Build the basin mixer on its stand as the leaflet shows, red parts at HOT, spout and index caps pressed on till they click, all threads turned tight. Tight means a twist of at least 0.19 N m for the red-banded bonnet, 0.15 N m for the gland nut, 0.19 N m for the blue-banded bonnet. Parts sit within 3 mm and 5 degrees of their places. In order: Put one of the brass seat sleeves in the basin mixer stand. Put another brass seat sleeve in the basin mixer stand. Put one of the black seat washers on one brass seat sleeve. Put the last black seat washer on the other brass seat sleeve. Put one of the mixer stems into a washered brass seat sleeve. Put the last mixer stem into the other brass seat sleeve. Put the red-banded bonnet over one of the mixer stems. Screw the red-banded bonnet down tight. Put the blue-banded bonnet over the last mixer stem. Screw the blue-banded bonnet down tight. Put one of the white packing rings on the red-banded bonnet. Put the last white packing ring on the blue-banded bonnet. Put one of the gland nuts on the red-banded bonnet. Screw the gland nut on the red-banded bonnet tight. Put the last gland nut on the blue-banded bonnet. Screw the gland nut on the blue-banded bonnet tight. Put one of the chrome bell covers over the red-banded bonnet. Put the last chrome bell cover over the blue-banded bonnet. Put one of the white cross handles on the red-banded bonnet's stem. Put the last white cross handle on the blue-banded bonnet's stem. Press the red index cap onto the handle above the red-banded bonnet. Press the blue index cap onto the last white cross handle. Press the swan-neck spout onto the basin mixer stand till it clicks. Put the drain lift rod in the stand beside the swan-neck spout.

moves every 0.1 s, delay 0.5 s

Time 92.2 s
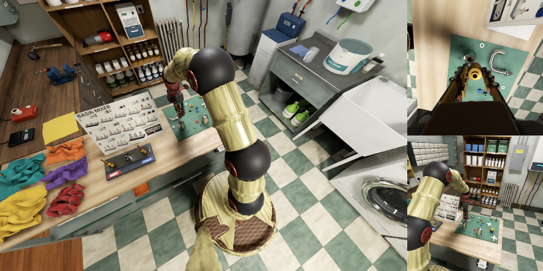C560 R459674395500600500428500569035e507552319

R450491459500476501500
R450493459499475501500
R451495459499475501500
R451496459499476501500
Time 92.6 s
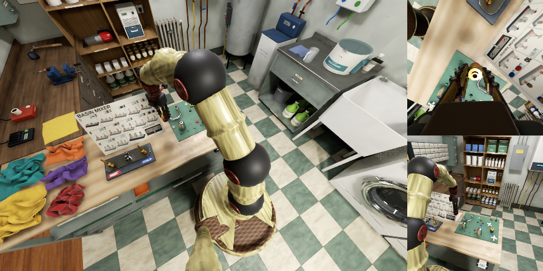C560 R438665378501600500408501539035e501548309

R450497458499476501500
R450498458500476501500
R450499459500476501500
R450500459499476501500
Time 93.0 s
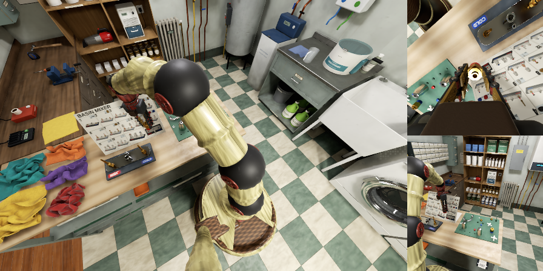C560 R416662361501600500400501502035e492548302

R451500459499476501500
R452501459500476501500
R453500461500477501500
R458499464499479501500
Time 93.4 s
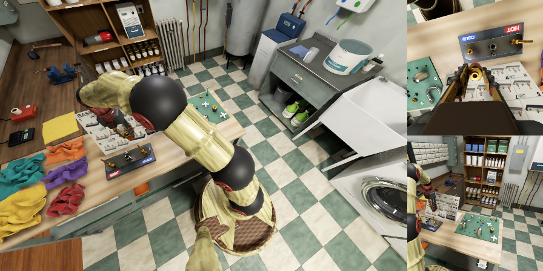C560 R394661343501600501406501466035e481552297

R469499474499484501500
R482498484500490501500
R493497493
R500497498500499501500
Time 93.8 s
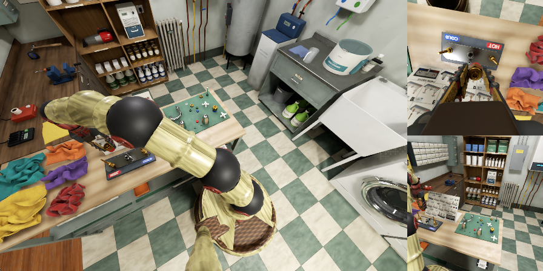C560 R372662326501600501424501435035e468560291

hold
hold
R501508499
R501517499499500501500
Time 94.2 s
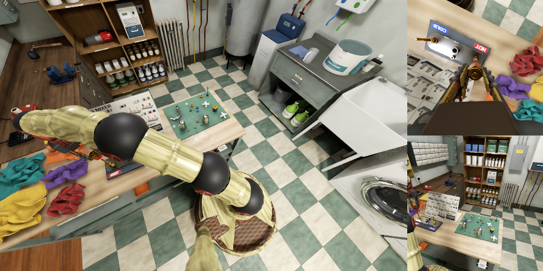C560 R360663316501600501439501421035e459568287

R502521499
R502519500
R503519499
R502519499
